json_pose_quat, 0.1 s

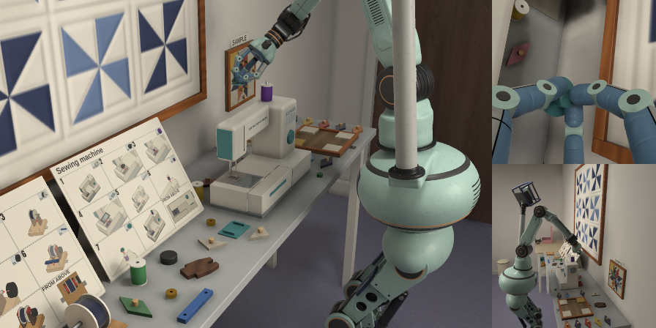R 490 0 331, 45 62 -64, 89 -27 36, 9, tips 0 -16 146, 4 2 141, -14 8 147. Base. Camera -349 1622 817, 41 -82 -39, -89 -45 0
{"arm": {"position": [0.490, 0.000, 0.331], "rotation": [0.097, -0.683, -0.595, -0.413], "gripper": 0.009, "thumb": [0.000, -0.016, 0.146], "index": [0.004, 0.002, 0.141], "middle": [-0.014, 0.008, 0.147]}, "base": [0.000, 0.000, 0.000]}

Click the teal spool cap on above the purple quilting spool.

{"arm": {"position": [0.453, -0.027, 0.356], "rotation": [0.067, -0.716, -0.559, -0.413], "gripper": 0.000, "thumb": [0.001, -0.007, 0.142], "middle": [-0.006, -0.003, 0.141]}}
